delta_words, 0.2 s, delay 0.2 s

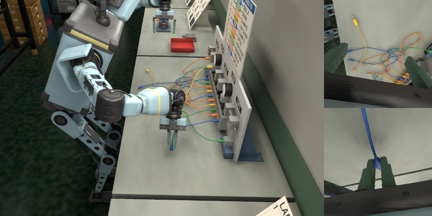R 62 858 865, -3 87 -50, 100 0 -7, 12. L 28 672 1669, -1 94 -35, 100 1 -2, 110. Base. Camera 912, 1 60 80, 100 -2 0

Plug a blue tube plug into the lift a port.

R right 45 up 71 away 25 ccw 32 close 12 L right 0
